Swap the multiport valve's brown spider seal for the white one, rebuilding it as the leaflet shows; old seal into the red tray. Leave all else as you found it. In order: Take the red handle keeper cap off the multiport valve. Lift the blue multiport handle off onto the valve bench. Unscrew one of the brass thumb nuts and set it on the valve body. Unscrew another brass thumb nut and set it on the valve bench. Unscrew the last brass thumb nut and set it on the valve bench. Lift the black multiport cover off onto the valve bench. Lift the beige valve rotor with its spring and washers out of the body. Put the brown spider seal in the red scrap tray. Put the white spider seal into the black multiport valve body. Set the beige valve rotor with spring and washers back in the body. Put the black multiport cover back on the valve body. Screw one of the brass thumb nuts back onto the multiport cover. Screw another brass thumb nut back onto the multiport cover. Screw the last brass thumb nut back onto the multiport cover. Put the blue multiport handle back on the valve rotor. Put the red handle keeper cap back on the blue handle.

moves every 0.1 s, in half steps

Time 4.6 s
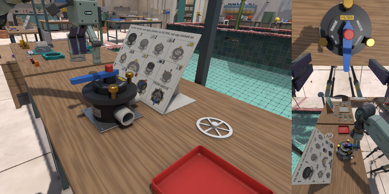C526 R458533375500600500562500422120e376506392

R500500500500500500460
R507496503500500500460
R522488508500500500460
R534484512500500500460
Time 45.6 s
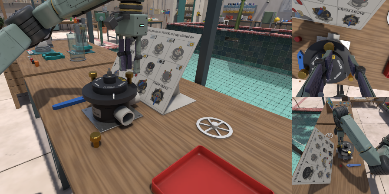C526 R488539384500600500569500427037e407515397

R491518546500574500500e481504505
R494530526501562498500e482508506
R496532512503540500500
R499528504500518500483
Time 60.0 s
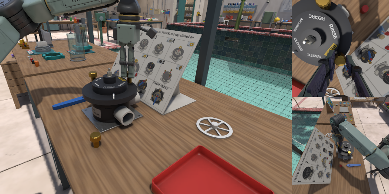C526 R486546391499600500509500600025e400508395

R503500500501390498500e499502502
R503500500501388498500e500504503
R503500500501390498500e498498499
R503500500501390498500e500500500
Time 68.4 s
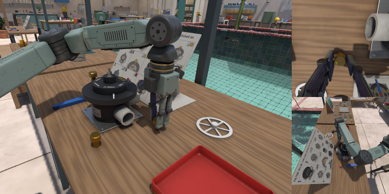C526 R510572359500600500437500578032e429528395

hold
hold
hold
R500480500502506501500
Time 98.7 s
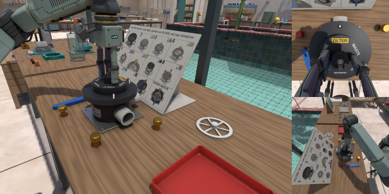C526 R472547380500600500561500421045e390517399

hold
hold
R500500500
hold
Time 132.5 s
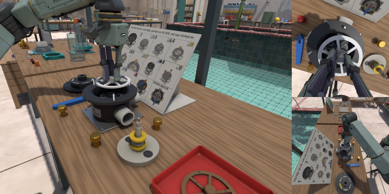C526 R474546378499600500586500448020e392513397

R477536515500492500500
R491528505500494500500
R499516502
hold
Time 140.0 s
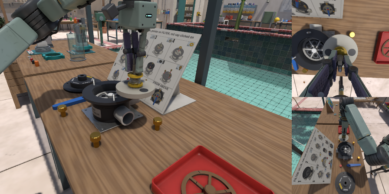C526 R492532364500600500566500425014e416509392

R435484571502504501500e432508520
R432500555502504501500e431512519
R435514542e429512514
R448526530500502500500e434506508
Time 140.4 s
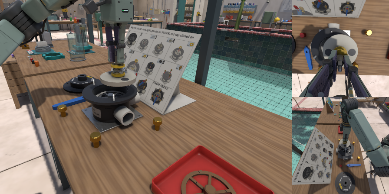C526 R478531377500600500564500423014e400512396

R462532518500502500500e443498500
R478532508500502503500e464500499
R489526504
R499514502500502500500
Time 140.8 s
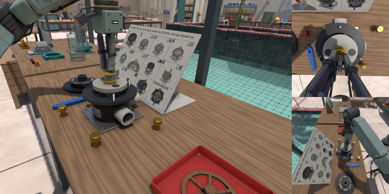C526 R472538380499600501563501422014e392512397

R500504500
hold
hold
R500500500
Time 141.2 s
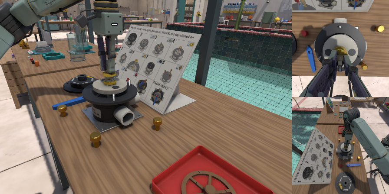C526 R472539380499600501562501422014e392513397

hold
R499502502500502500500
R499506502
R500510500
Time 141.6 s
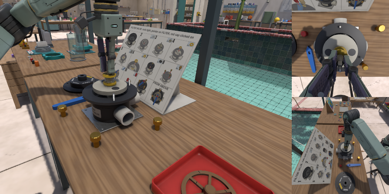C526 R472540380499600501561501421014e391514398

R500510500
R500510500
R500510500
R500510500
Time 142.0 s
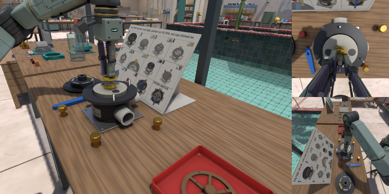C526 R472543380499600501561501421014e391515398

R500510500
R500510500
R500510500
R500510500
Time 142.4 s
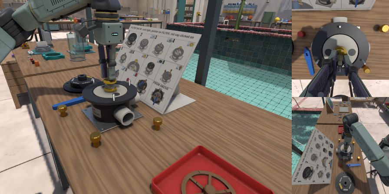C526 R472545380499600500561501421014e391516399

R500510500
R500510500
R498508499
R498508499
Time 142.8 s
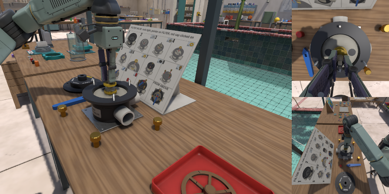C526 R472547380499600501561501421014e390518399

R500506500
hold
hold
R500502500500500500520
hold
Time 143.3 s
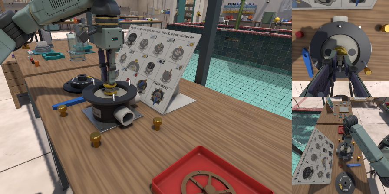C526 R472548380500600500561501421014e390518399

hold
hold
hold
hold
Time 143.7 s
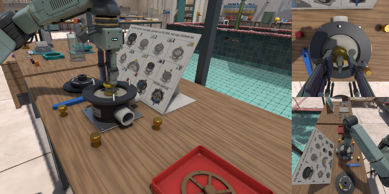C526 R472548380500600500561501421034e390518399

R500488500
R500470500
R501452498
R500440500
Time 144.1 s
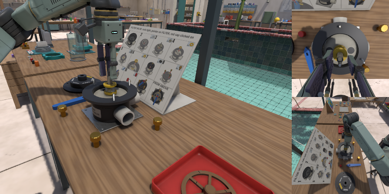C526 R472542380500600500561500421034e391515398

R497442507500498500522
R489456517500494500500e494474488
R478474531500492500500
R465492546500490500500
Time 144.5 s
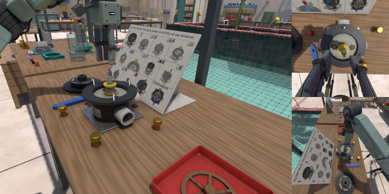C526 R470532383500600500564500423047e390511396

R454506563500486500500e450510501
R446516572500482500500e435494488
R443522577500482500500e430498487
R443526577500482500500e443514495
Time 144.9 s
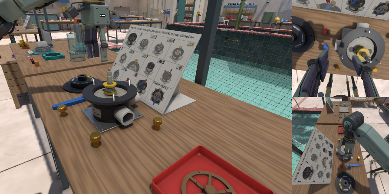C526 R458535398500600500573500431056e377511395

R444532578500482500500e450524498
R443534580502482501500
R444534575502482501500e454512491
R446536572500482500500e454498483
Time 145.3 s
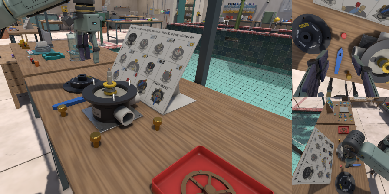C526 R446542415500600500581500442056e366516394

R444540575500482500500e457506486
R448542571502482501500
R453542565502484501500
R456540557502486501500
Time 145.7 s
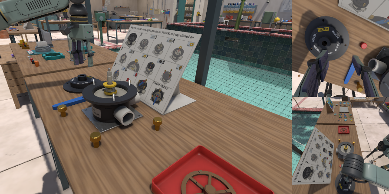C526 R435551431500600499588500453056e359519392

R464538548501486498500
R473536537501488498500
R481534526502492501500
R489528517502494501500
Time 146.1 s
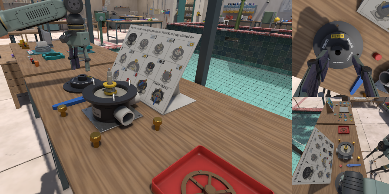C526 R428559439500600500592500461056e356524393

R494520508
R497510503500498500500
hold
hold
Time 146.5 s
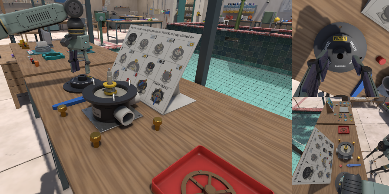C526 R427562441500600500593500463056e355525393

hold
R500516500
R500534500
R500540500500502500500
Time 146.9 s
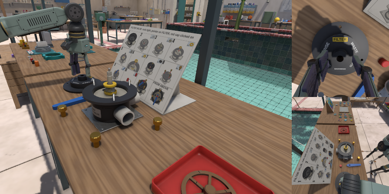C526 R427567441500600500593500463056e354527393

R500532500500502500475
R500516500
R500504500500498500500
R500500500
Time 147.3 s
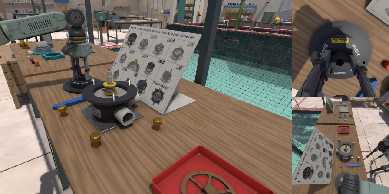C526 R427570441500600500593500463039e354529393

hold
hold
hold
hold
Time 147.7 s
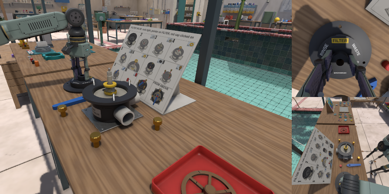C526 R427570441500600500593500463038e354529393

R500480500500500500490
R503458497500502500500
R511438483500508500500
R521428471500512500500
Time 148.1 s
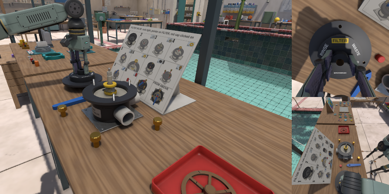C526 R429560438500600500591500459038e355526393

R531424458500514500500
R540426448500516500500
R545428439500516500500
R547434435500516500500e531458494
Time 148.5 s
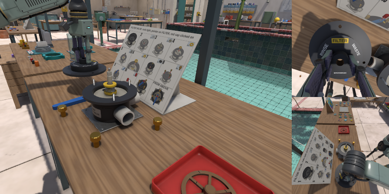C526 R438544426500600500586500449038e360517392

R549438434500516500500e533460494
R550442432500516500500e537464496
R551448431500516500500e539466496
R552450429500516500500e542466496
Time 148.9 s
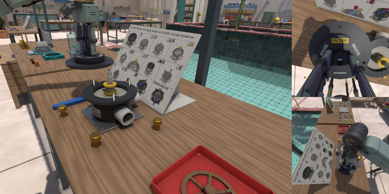C526 R449533411499600501579501439038e368509391

R554452428497516500500e547468497
R555454426497516500500e549468494
R556460425500516500500e550470492
R556466425500516500500e552472490
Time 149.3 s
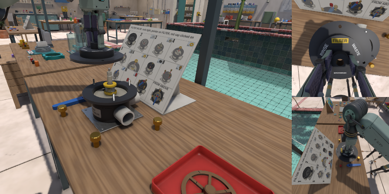C526 R461523395499600500571501430038e379502390

R554476428500514500500
R546488437500512500500
R539506446498512499500
R531522458498510499500
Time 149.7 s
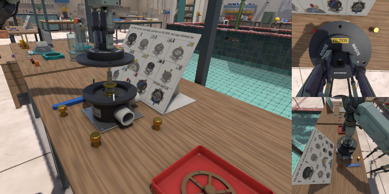C526 R470522383499600500565501424038e389499389

R519536477500506500500
R506544492500504500500e495514509
R501540498e490514510
R500528500e491512508
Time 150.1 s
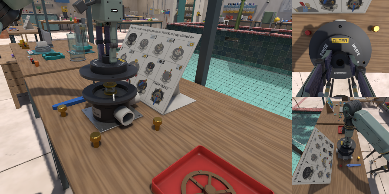C526 R472532380499600500562500422038e389501391

R500514500
hold
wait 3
R498500499
R498502499
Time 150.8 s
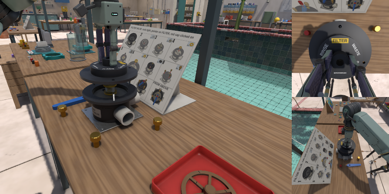C526 R472533380499600500562501422038e389502391

R500504500
R500506500
R500508500
R500510500
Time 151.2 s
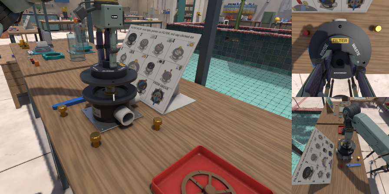C526 R472535380499600500562500422038e388503392

R500510500
R500510500
R500508500
R500508500
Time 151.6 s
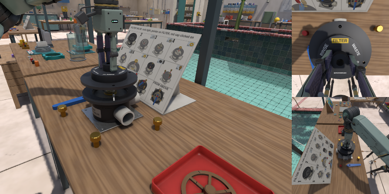C526 R472537380499600500562501422038e388504392

R498510499
R498510499
R500510500
R500508500
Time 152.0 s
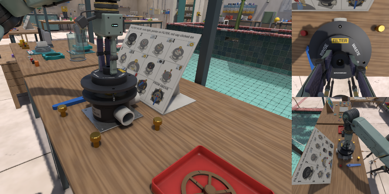C526 R472540380499600500562501422038e388505393

R500508500
R500510500
R500510500
R500510500
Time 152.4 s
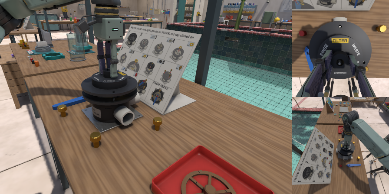C526 R472542380499600500562500422038e387506394

R500508500
R500508500
R500508500
R500510500
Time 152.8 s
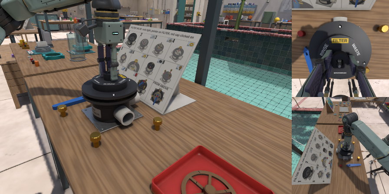C526 R472545380499600500562501422038e387507394

R498510499
R498510499
R500506500
hold
